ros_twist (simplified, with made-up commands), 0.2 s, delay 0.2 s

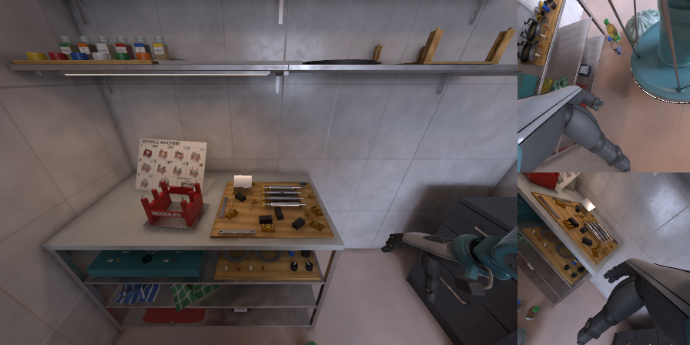R 500 -250 973, 0 0 -100, 92 40 0, 96, tips 15 -12 123, 21 106 124, 4 106 125. L 25 337 610, -38 27 -89, -88 21 43, 96, tips 15 12 123, 21 -106 124, 4 -106 125. Base. Head 16 29. Camera 159 25 1381, 84 24 -48, 27 -96 0

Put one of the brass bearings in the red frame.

right_twist: {linear: {x: 0.000, y: 0.000, z: 0.000}, angular: {x: 0.00, y: 0.00, z: 0.00}}
right_gripper: {position: 0.096}
right_thumb: {thumb_x: 0.000, thumb_y: 0.000, thumb_z: 0.000}
right_index: {index_x: 0.000, index_y: 0.000, index_z: 0.000}
right_middle: {middle_x: 0.000, middle_y: 0.000, middle_z: 0.000}
left_twist: {linear: {x: 0.000, y: 0.000, z: 0.000}, angular: {x: 0.00, y: 0.00, z: 0.00}}
left_gripper: {position: 0.096}
left_thumb: {thumb_x: 0.000, thumb_y: 0.000, thumb_z: 0.000}
left_index: {index_x: 0.000, index_y: 0.000, index_z: 0.000}
left_middle: {middle_x: 0.000, middle_y: 0.000, middle_z: 0.000}
cmd_vel: {linear: {x: 0.012, y: 0.013}, angular: {z: 0.01}}
head: {pan: 0.00, tilt: 0.00}
